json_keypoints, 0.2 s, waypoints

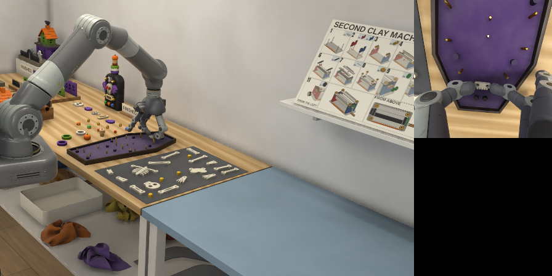R 646 237 27, 0 0 -100, -26 97 0, 28, tips 0 -27 158, 30 114 166, 0 24 160, -30 114 166. Base. Camera -276 -1666 786, 50 80 -34, 86 -51 7
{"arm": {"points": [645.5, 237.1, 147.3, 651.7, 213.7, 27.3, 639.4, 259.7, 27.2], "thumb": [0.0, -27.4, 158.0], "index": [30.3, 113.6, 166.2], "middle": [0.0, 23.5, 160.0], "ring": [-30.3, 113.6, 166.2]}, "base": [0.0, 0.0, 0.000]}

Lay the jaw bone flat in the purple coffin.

{"arm": {"points": [645.8, 236.4, 143.3, 649.7, 220.9, 23.2, 641.5, 252.5, 23.3], "thumb": [0.0, -25.5, 157.3], "index": [30.3, 113.5, 166.3], "middle": [0.0, 20.8, 159.5], "ring": [-30.3, 113.5, 166.3]}}
